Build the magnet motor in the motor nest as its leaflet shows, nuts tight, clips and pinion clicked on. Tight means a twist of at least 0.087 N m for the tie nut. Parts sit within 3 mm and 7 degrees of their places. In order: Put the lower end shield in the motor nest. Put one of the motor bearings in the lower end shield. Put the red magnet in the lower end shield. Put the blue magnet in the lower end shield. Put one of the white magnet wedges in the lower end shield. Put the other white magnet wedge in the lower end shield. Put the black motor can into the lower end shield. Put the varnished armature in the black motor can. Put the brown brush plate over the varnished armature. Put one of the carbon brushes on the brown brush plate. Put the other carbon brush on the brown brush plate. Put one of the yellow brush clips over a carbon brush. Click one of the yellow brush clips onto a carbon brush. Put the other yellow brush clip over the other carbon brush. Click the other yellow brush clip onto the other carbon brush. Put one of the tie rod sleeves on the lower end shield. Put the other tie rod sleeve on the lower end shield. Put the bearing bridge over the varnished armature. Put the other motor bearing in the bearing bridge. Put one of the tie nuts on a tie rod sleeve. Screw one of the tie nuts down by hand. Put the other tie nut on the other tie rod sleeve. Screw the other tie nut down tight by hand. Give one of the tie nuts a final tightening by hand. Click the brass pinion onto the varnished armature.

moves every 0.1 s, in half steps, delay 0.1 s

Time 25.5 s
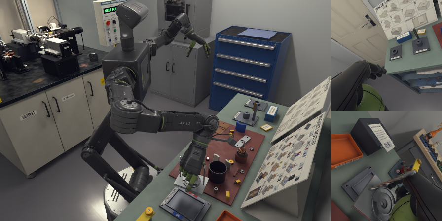C532 R523668396487599510458504409051t515502625i515592625m506545563r490543556l478542551e470597400 L549616590500600500401500515096t515512623i521394624m504394625r487393622l472396602e503605656

R471558451498520499500 L477498519
R485560474498510499500 L481498514
R493548491 L487498510
R498526499
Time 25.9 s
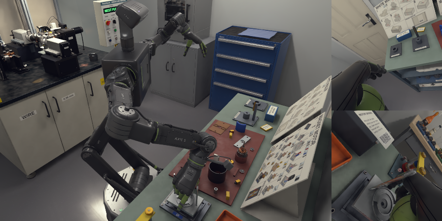C532 R518680387489599511447504415051t515502625i515592625m506545563r490543556l478542551e467601398 L545616593499600501401499515096t515512623i521394624m504394625r487393622l472396602e497604659

Rt500520500i501480500 L496498505
hold
hold
hold
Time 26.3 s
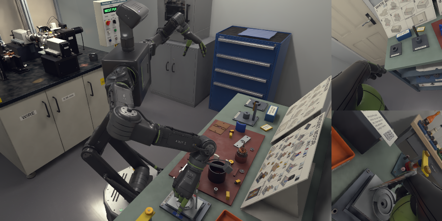C532 R518683387489599511447503415051t515502625i515592625m506545563r490543556l478542551e468602399 L544616593499600500401499516096t515512623i521394624m504394625r487393622l472396602e495604659

Rt501522499i502478500
R499494502t501523499 L500500504
R501494503
Rt501522499
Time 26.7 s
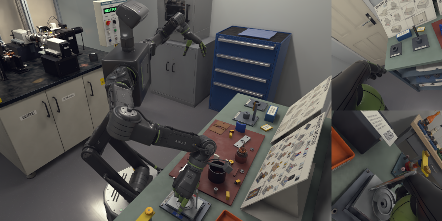C532 R519682387489599511447504415051t515503625i516592626m506545563r490543556l478542551e468602399 L545616593499600500401499515096t515512623i521394624m504394625r487393622l472396602e495604660

hold
hold
R497504503500504500500t501521500i500479500
R497510503499506502500
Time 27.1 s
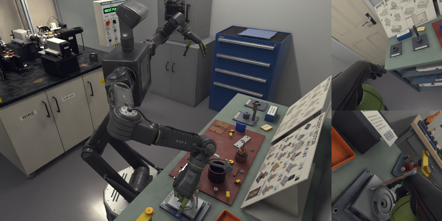C532 R519682387489599511447504415051t515503625i516592626m506545563r490543556l478542551e469602399 L545616593499600500401499515096t515512623i521394624m504394625r487393622l472396602e495604660

R499512502
R499510502t502522499i501478499
R497508501t503524499i501476499
Rt503525499i501475499
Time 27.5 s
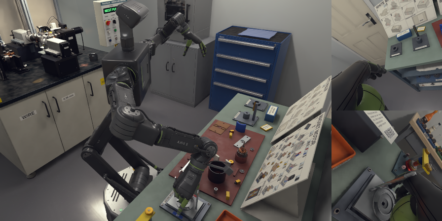C532 R519684388488599511445502417051t514502625i515592625m506545563r490543556l478542551e471603399 L544616594499600500401499515096t515512623i521394624m504394625r487393622l472396602e495604660

Rt503524499i501477500
Rt503522499i501478500
Rt504521499i502480500
R496496500
R496488500t504519500i502481500
R498488499t502517500i501483500
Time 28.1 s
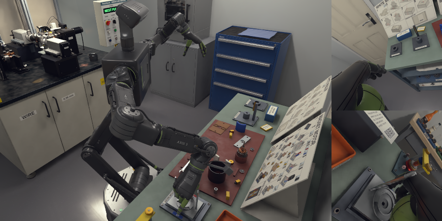C532 R519684388488599511445503417051t515503624i515592625m506545563r490543556l478542551e470603399 L544616594499600500401499515096t515512623i521394624m504394625r487393622l472396602e495604660

Rt500516500i501484500
Rt499515500i501485501
Rt498514500i500486501
Rt498513500i500487501
